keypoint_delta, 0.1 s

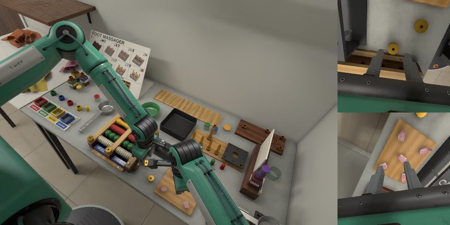R 73 657 270, -1 100 0, -15 0 99, 39. L -52 724 407, 0 100 0, -53 0 -85, 39. Base. Camera 780, 5 73 69, 100 -6 0

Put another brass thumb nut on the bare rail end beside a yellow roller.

R500500500500500500500500500 L500504500500500501500500501 B500500500
